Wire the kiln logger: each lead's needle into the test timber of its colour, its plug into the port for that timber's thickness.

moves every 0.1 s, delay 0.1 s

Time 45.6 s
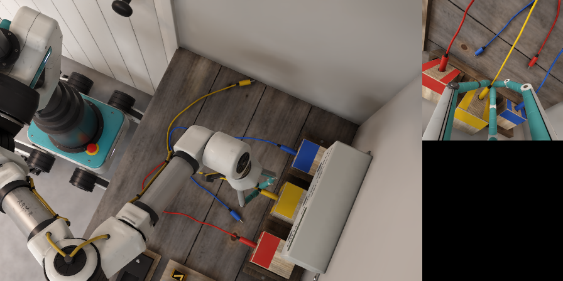C579 R533851291529595489535500594021t500481699i514508699m486509699e444759242

R491497504t500497501i505503501
R488493507t500500501m499501500
R484486508t500501500i498499500
R477478509500502501500e489486498
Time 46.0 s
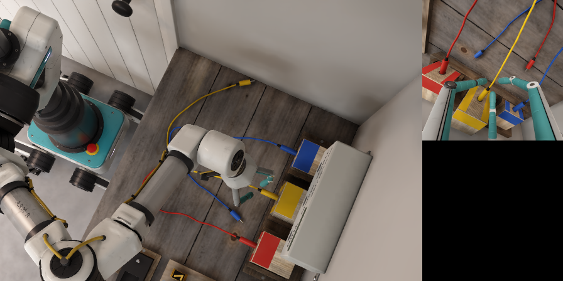C579 R530849293529595489535500594031t500479700i519511700m481511699e442758241

R472472506500505501500e483481496
R471472493502510503500e478484491
R473478477503515504500e475490486
R481495464504519506500e480501484
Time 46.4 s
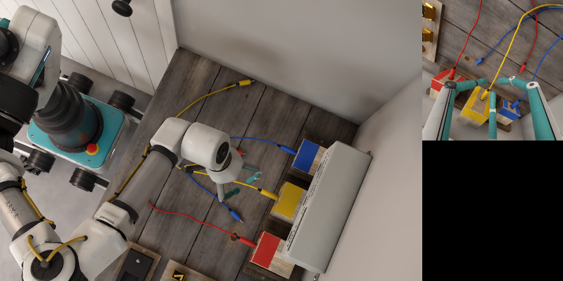C579 R520841291525596488544499590030t500479700i519511699m482511699e435752239

R489513461504520506500e489508487
R495532470503519506500
R499542480503517505500
R499544492502513504500
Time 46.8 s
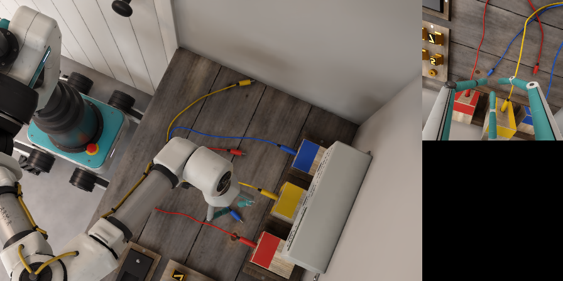C579 R517849279516598488563499577030t500479700i518511699m482511699e433756235

R500539498501509503500
R500531501
R500524501500502500500
R499514501e504507500
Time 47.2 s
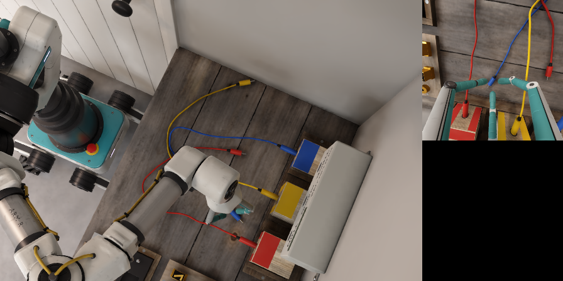C579 R517861278512599488570500572030t500479700i518511699m482511699e437762235

R499506501
R499500502500500500500
hold
hold
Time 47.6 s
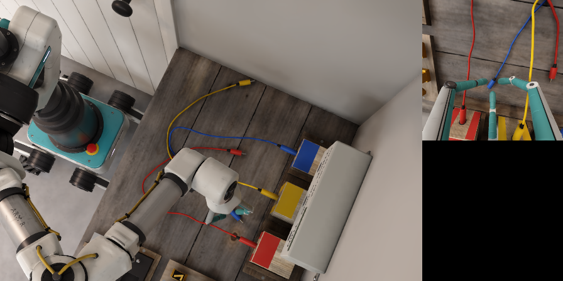C579 R517863278512599488570500572030t500479700i519511699m482511699e438762235

R502507503
R504516506
R504523506
R504523505
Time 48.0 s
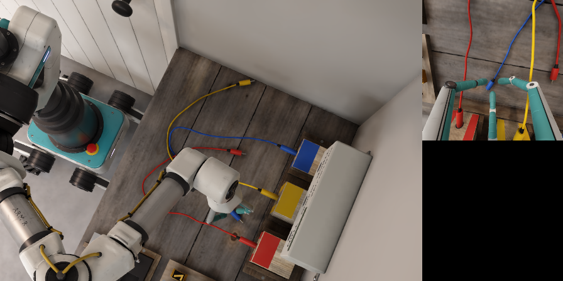C579 R517867279512599488570500572030t500479700i519511699m482511699e439764235

R501516503
R500510502
R500505501
R499504501
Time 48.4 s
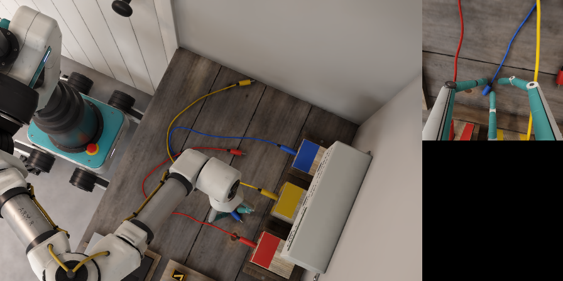C579 R518872280512599488570500572029t500479700i518510699m482511699e441768236

hold
R499504500
Rt500503500i500500502m501499501
Rt500505500i499499502m503498501
R500503500499501500500t500505500i499499502m504497500
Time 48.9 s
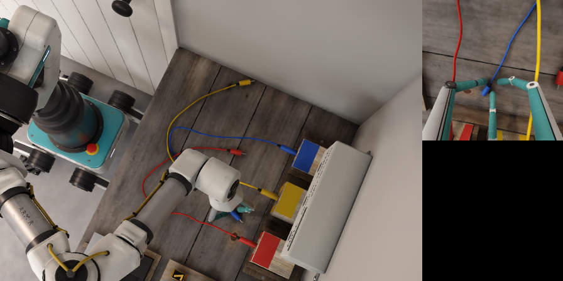C579 R518873280512599489570500572026t500481699i517510698m482511700e441768236

Rt500505500i498499501m505497499
Rt500505500i498499501m505497500
R499503499t500505500i498499501m504498500
Rt500500499m500499500
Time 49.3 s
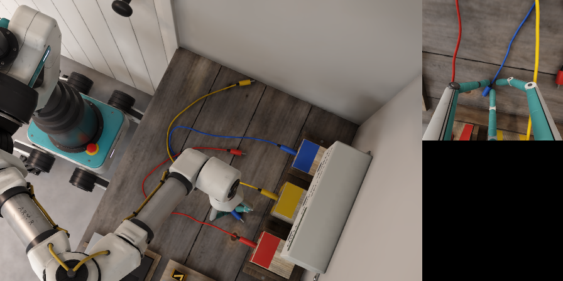C579 R518873280512599488570500571015t500487700i513507698m487508700e442768236

Rt500499500i499499502m499500500
Ri499499501
Ri499499502
Ri499499501
